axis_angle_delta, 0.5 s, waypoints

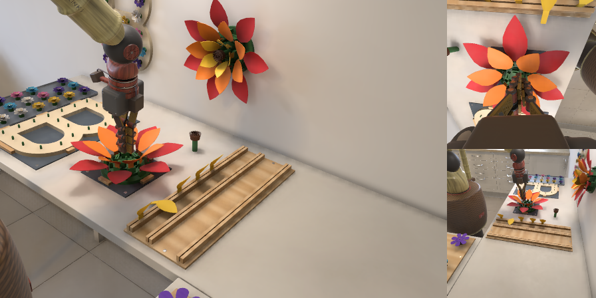R 510 100 90, 4 17 -99, -94 -32 -10, 0. Base. Camera 53 -737 647, 59 62 -51, 74 -66 6

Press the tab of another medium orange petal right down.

position: -0.2 0.0 -1.8; gripper: 0.0
base: 0.0 0.0 0.0
